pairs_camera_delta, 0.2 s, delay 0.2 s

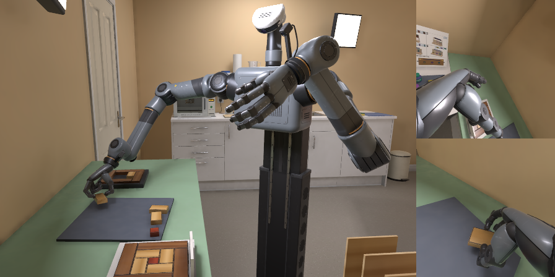R -433 237 1199, 19 97 -14, -92 12 -38, 19, tips 17 22 108, 26 71 109, 6 44 65, -13 42 58. L 67 -85 681, -83 36 42, 19 -53 83, 96, tips 17 13 122, 29 -106 123, 6 -107 125, -18 -107 121. Base. Camera 524, 0 -98 -20

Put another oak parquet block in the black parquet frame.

R: position x=-1 y=-3 z=+5 rotation rx=-0.2 ry=+0.3 rz=-0.1 grip=-15 thumb thumb_x=+1 thumb_y=+9 thumb_z=-3 index index_x=+0 index_y=-8 index_z=-3 middle middle_x=+0 middle_y=+1 middle_z=-1 ring ring_x=+0 ring_y=+1 ring_z=-1 | L: position x=+0 y=+0 z=+0 | base forward=+0 left=+0 turn_left=+0.0
